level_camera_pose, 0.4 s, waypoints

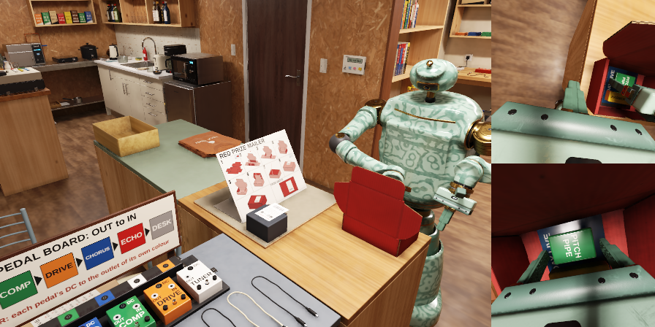R 481 781 1083, -21 96 -19, -65 1 76, 96. L 636 680 954, -37 91 -19, -65 -10 76, 0. Base. Camera 814, -1 42 91, 100 2 0
R620695521479596481435501576096 L659670488463591481435490576000 B500500500

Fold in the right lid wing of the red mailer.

R619680525480596481437502577096 L658670489463591480435491576000
